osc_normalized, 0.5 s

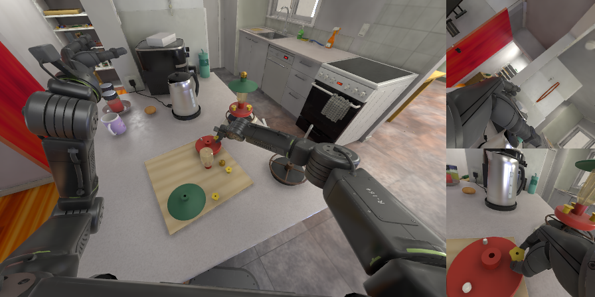R 663 60 979, 1 47 -88, 100 4 3, 7, tips 13 25 104, 13 50 105, 6 37 55, -8 35 49, -18 34 45. L 518 286 1395, 91 -37 17, -36 -93 -12, 81, tips 13 10 103, 18 -89 104, 3 -89 105, -11 -90 102, -24 -88 86. Base. Camera 141 -1 1485, 67 4 -74, 6 -100 0

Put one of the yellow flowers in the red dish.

[-0.003, 0.000, -0.006, 0.000, 0.000, 0.000, 0.70, -0.001, -0.052, 0.007, -0.001, 0.052, 0.008, 0.000, 0.000, -0.006, 0.000, 0.000, 0.000, 0.000, 0.000, 0.000, 0.000, 0.000, 0.000, 0.000, 0.000, 0.000, -1.00, 0.000, 0.000, 0.000, 0.000, 0.000, 0.000, 0.000, 0.000, 0.000, 0.000, 0.000, 0.000, 0.000, 0.000, 0.000, 0.000, 0.000, 0.000]
